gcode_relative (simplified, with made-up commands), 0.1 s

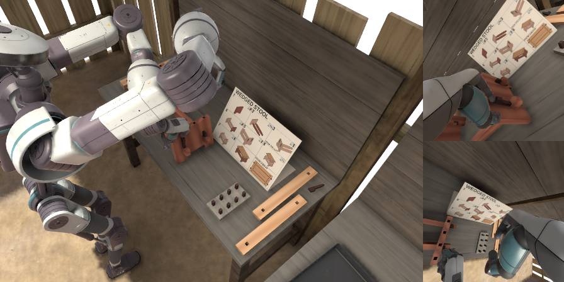R 604 -192 450, -55 -20 -81, 76 -53 -38, 19, tips 24 31 133, 25 85 135, 9 54 93. L 482 -140 185, 3 28 -96, -100 1 -3, 16, tips 21 -33 153, 23 -83 155, 9 -54 93. Base. Camera 53 -945 1323, 37 48 -79, 79 -61 0

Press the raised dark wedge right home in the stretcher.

T1 G91 G1 X0.0 Y0.0 Z0.0 A0.0 B0.0 C0.0 S18.7
T2 G91 G1 X-0.1 Y-0.1 Z-0.9 A0.0 B0.0 C0.0 S15.5
